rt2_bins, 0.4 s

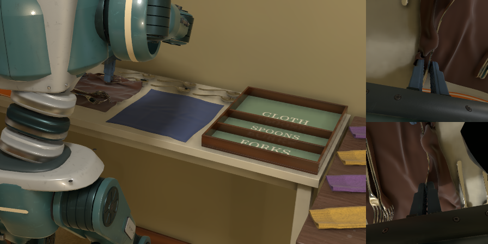R 548 25 32, 5 16 -99, 97 -25 1, 4. L 592 136 15, -4 -13 -99, -97 26 1, 13. Base. Camera -992 -493 719, 87 16 -46, 18 -98 1

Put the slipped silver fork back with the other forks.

0 125 115 135 119 131 128 245 128 128 128 128 128 128 224 128 128 128
